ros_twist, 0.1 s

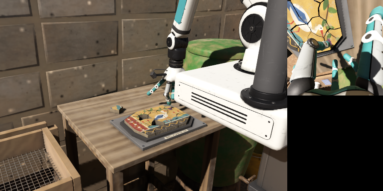R 475 -71 64, 0 1 -100, 29 -96 -1, 53, tips 0 -35 147, 110 -36 132, 20 28 147, -20 28 147, -112 -36 129. Base. Camera -282 618 488, 76 -53 -37, -57 -82 1

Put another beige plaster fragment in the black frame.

twist: {linear: {x: 0.179, y: -0.157, z: 0.000}, angular: {x: 0.02, y: 0.05, z: 0.12}}
gripper: {position: 0.054}
thumb: {thumb_x: 0.000, thumb_y: 0.000, thumb_z: 0.000}
index: {index_x: 0.000, index_y: 0.000, index_z: 0.000}
middle: {middle_x: 0.000, middle_y: 0.000, middle_z: 0.000}
ring: {ring_x: 0.000, ring_y: 0.000, ring_z: 0.000}
little: {little_x: 0.000, little_y: 0.000, little_z: 0.000}
cmd_vel: {linear: {x: 0.000, y: 0.000}, angular: {z: 0.00}}
